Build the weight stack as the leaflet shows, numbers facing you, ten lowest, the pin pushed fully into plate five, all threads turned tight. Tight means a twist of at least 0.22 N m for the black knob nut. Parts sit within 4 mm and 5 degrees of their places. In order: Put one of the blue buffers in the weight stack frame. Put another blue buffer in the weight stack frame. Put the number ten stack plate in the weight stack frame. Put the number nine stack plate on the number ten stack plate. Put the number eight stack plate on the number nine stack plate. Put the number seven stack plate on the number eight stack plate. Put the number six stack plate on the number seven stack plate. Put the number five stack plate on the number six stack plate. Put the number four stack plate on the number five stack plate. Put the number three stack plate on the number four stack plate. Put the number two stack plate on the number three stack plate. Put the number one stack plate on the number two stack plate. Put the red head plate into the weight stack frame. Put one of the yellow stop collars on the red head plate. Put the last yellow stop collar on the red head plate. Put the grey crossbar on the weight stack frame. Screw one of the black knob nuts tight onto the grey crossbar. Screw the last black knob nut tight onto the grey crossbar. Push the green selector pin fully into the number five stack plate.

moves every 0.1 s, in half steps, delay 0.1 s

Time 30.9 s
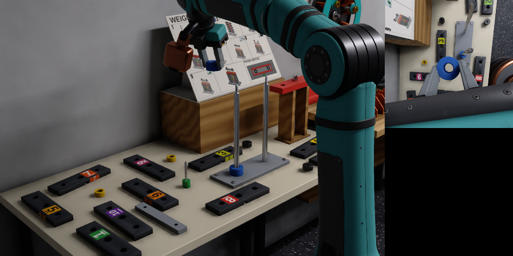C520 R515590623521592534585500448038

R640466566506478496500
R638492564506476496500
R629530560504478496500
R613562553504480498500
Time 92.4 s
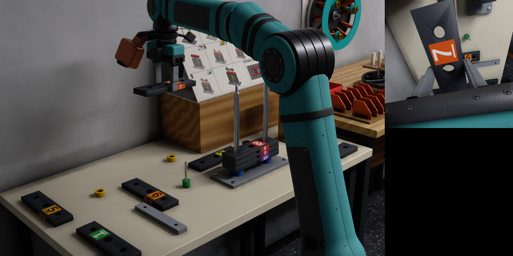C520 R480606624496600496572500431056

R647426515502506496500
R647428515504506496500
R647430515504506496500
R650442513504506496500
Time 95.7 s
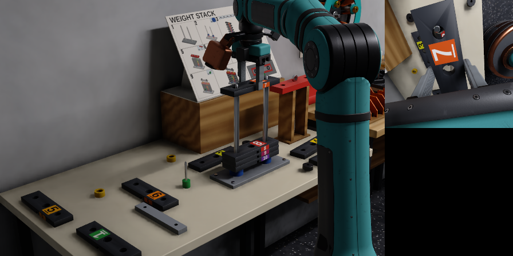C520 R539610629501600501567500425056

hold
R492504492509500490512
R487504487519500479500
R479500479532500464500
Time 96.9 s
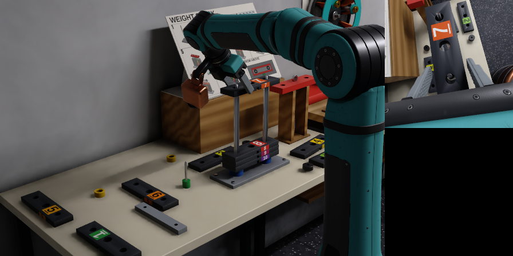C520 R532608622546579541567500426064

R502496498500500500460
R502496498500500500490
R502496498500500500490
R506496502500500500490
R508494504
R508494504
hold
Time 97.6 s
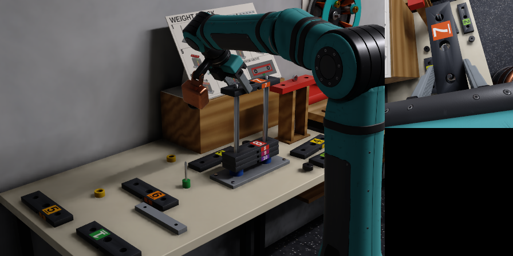C520 R532609622546579541567500426056

hold
R500488496
hold
R500490496
R500496496
R498504496
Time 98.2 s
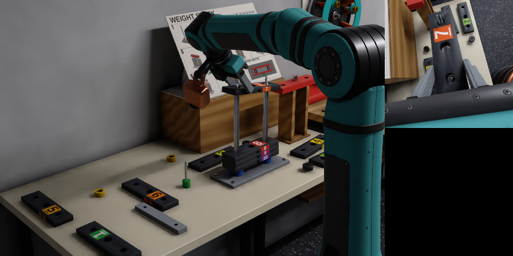C520 R533609623545579541567500426056

R496514494
R496524494
R496530494500502502500
R494534492502502502500
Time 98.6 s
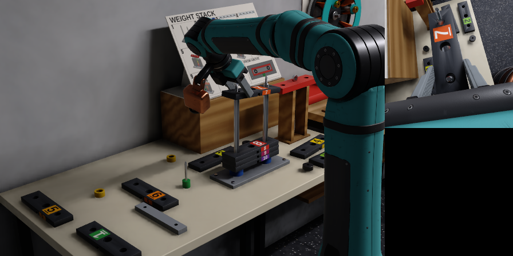C520 R533612623546578542567500426056

R494554492504502504500
R496570492506502506500
R496586492506500504500
R496594492504500504500
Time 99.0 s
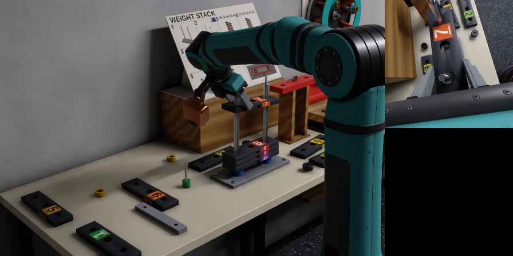C520 R532623623544579543566504425056

R494602494
R494604494
R494602492
R496594494
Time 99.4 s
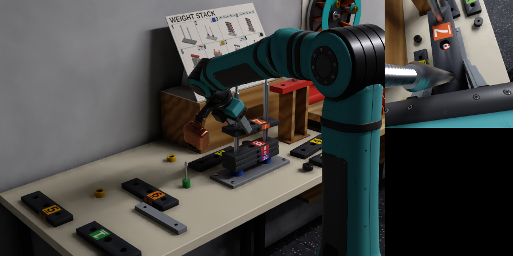C520 R532641622543579544566505425056

R496574494
R496552494
R496526494
hold
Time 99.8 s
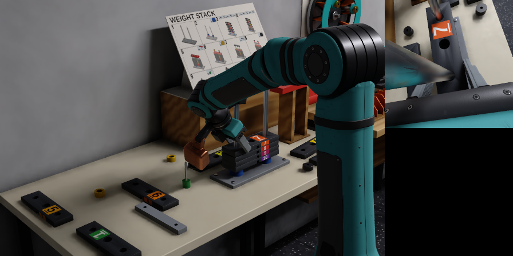C520 R531654622544578544567505425056

R498506496
hold
hold
R500498498500500500500
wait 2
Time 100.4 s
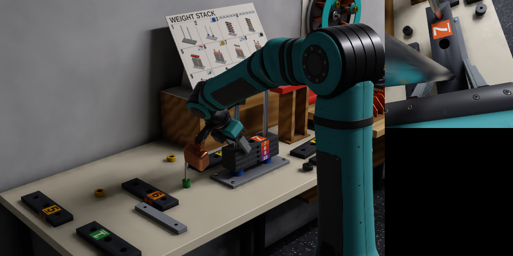C520 R531654622545578544567503426056

hold
R500498498500500500500
hold
hold
hold
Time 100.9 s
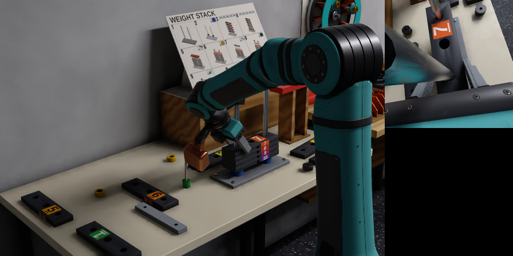C520 R531654622545578543567502426056

R500496498502500502512
hold
hold
hold
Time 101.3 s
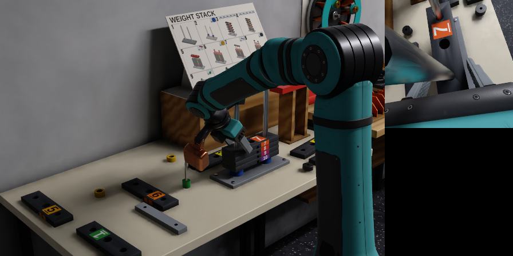C520 R531654622545578543567503426068

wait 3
R498496496502500502497
R487480487502502504497
R471462476500508508500
R446444461493526512500
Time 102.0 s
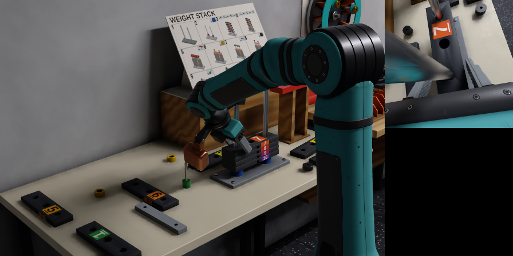C520 R531654621544578544566504425065

R423442447487546517500
R401456438484564525500
R390476433484576529500
R382498433486580533500
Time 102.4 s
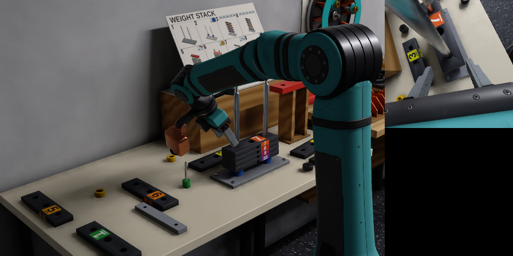C520 R519645614545585529548505412065

R378514435488582535500
R375524439494582538500
R375530443498584538500
R377536447502584536500
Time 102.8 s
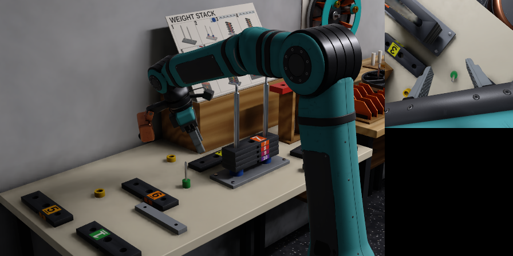C520 R499646603534594504501504400065

R379542453506584534500
R382546461510582533500
R388548467512578531500
R407542475512566527500
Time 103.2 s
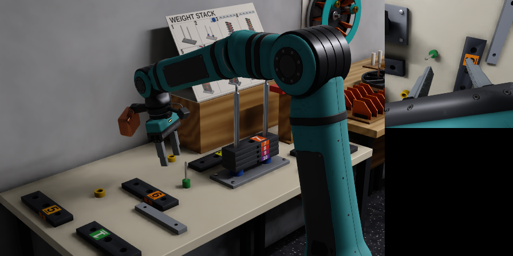C520 R478653595514599496453503412065

R429534482511552521500
R459520490507532512500
hold
hold
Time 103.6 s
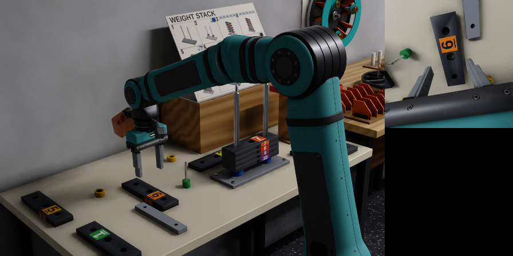C520 R465659591501600500426500432065

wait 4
R502498500
hold
hold
hold
R502526500
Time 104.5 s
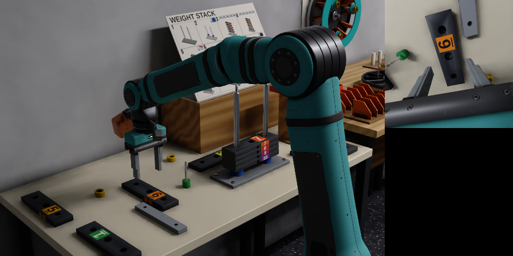C520 R464660591500600500425500434065

R502554498
R502578498
R500580498
R500564498
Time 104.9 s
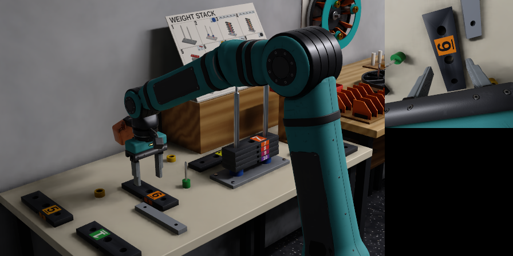C520 R464667592500600500425500434065

R502546498
R502524500
hold
hold
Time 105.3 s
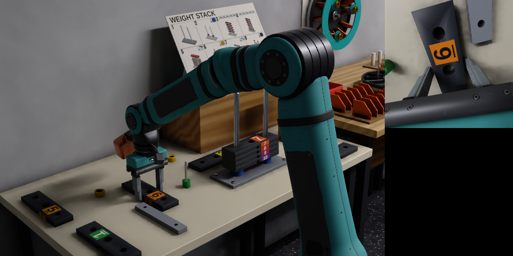C520 R464677591500600500425500434065

R500498498500500500460
R500498498500500500460
R500498498500500500460
R502498498502500500490
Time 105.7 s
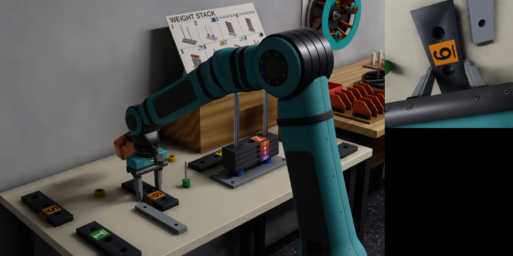C520 R464677592500600500425500434056

R502498498502500500490
R502498498500500500490
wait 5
R502474500
R506448502500496500500
R517410511502486500500
R531382518502476500500
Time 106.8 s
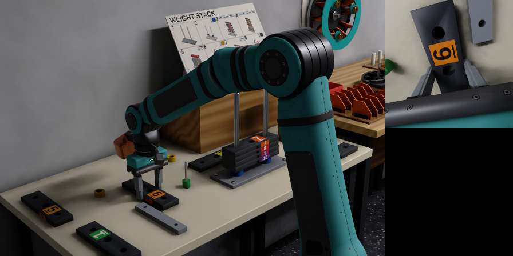C520 R464676592500600500426500433056

R543356525502468502500
R550346531500464502500
R554342533500460502500
R556346535500458500500
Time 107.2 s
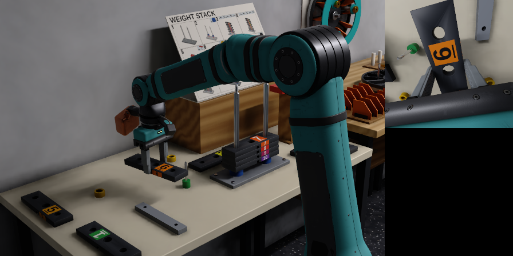C520 R470655595500600500438500421056

R556348535502456500500
R556346533502456500500
R560348534502456502500
R566352538500454500500
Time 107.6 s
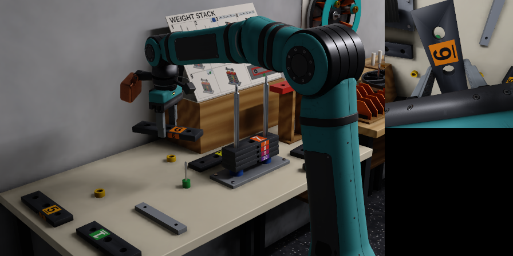C520 R480630601500600500461500408056

R578360543500450500500
R589370547500446500500
R605386550500442500500
R617402553500440500500
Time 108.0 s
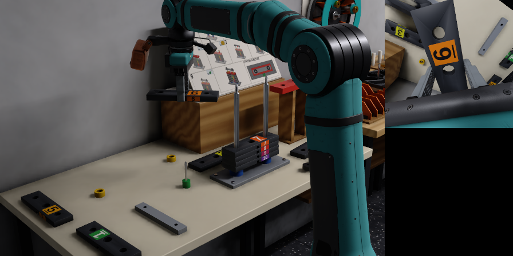C520 R492607608499600500490500401056

R629420558500438498500
R635434560500436498500
R637448560500436498500
R635462558500436498500
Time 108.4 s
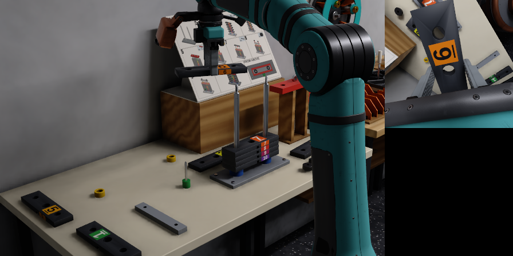C520 R513593618500600500527500404056

R625496549502442498500
R610530541502450498500
R579552527500466500500
R547554515500480500500
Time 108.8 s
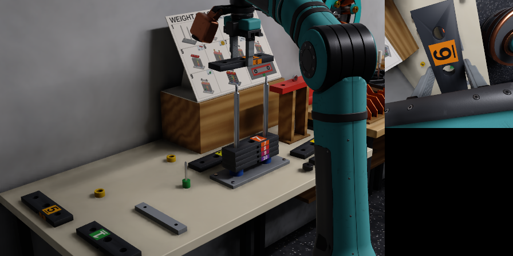C520 R535593628500600500560500420056

R520534505
hold
hold
hold
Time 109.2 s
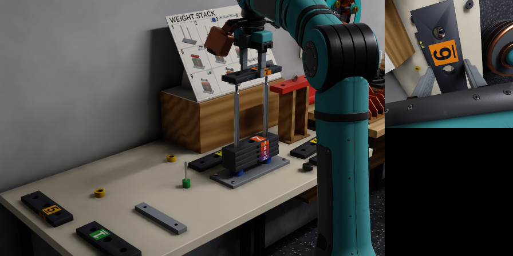C520 R540601630500600500566500425056

R500492498
hold
hold
R498490496
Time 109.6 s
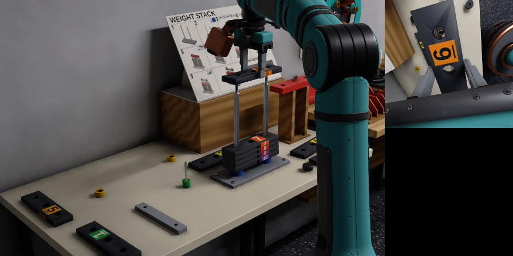C520 R541601630500600500566500425056

hold
hold
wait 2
R498506496
R498520496
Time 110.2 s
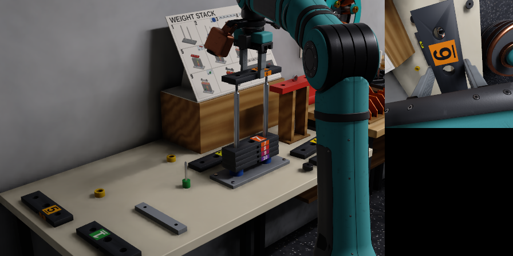C520 R540601630500600500566500425056

R496528496
R496522494
R494514492
R492508492
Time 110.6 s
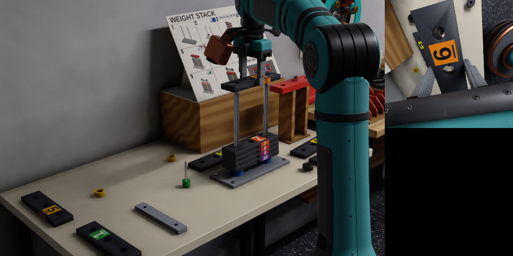C520 R540607629500600500566500425056

R494508492
R498508494
R498504496
R498498496
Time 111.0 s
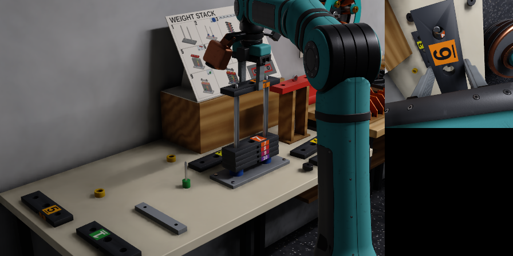C520 R539610629500600500566500425056

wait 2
R494504492511500487512
R489504487522500473500
R481502481537500458500
R473498474543500450500
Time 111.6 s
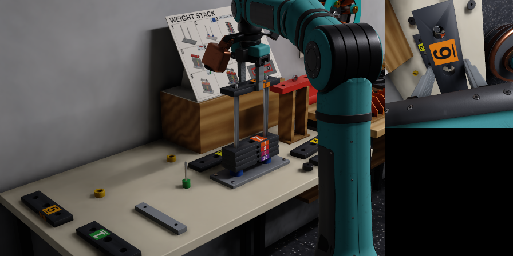C520 R539610629506600506566500425056

R466494468547498447500
R468490470549498445500
R479488479543498452500
R485490485534498462500
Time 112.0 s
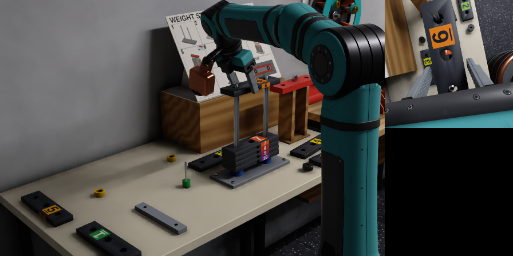C520 R535609624536588531566500425068

R491492489521500477500
R494494494511500489460
R500496498504500496460
R500496498500500500460
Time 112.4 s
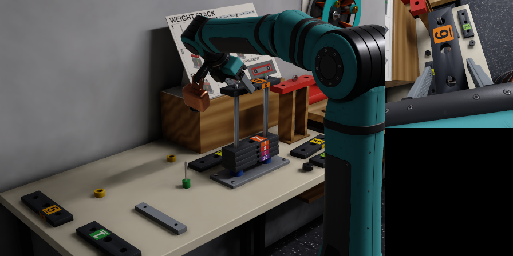C520 R533608623550574545566500425067

R500498498500500500490
R502498498500500500490
R506496502500498500490
R508494504
R508494504
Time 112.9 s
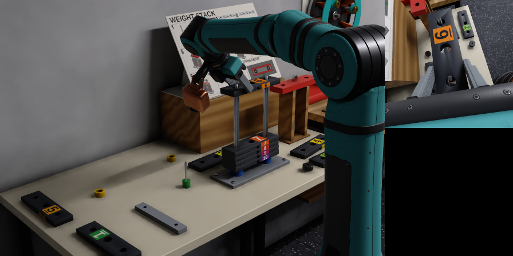C520 R533608623550574545566500425056

R506494502
hold
hold
R500494496
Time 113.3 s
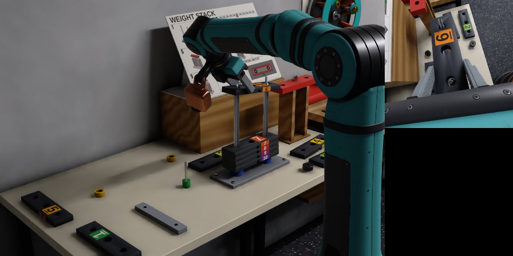C520 R534609624549575544567500426056

R498502494
R496514494
R496526492
R494538492500502502500
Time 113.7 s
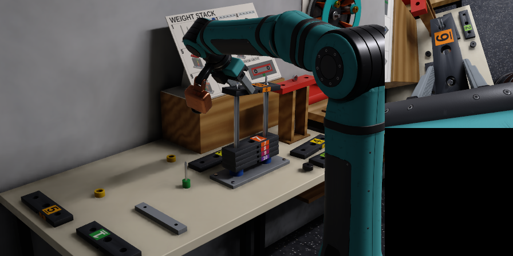C520 R534610624550574546567500426056

R494544492502502504500
R494564492504502506500
R494582492506502506500
R494600492
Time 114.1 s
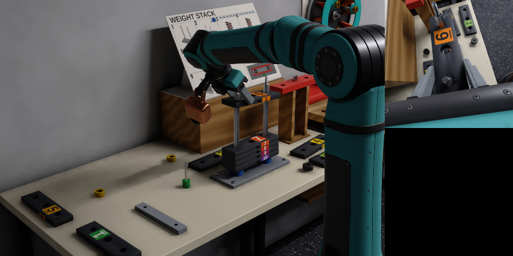C520 R533619624549574546567502426056

R494610492504500502500
R496612492
R496606494
R496586494
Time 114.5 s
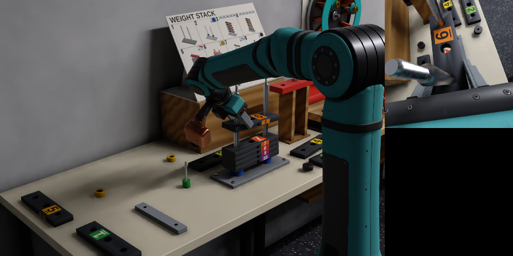C520 R533638623547574548567505426056

R496562494
R496534494
hold
hold
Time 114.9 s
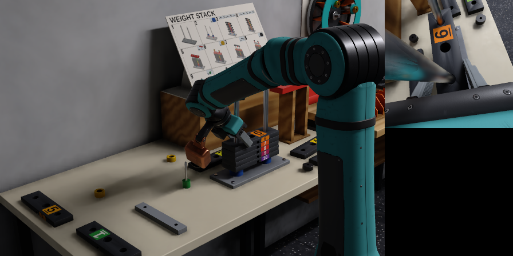C520 R533650623548573548567505426056

hold
R500498498500500500500
hold
hold
hold
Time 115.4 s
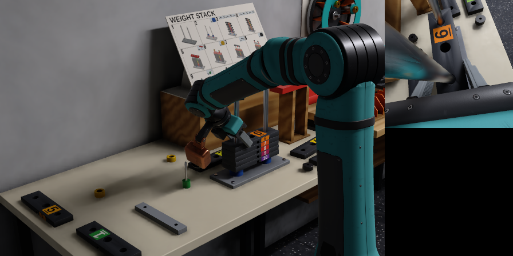C520 R533650623549573548567504426056

R500498498502500502512
hold
hold
hold
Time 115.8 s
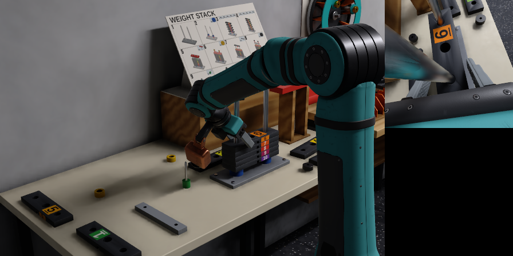C520 R533650623548573548567504426068

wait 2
R487480489500504502500
R467464476498506504497
R436452462496516508500
R409450453493526510500
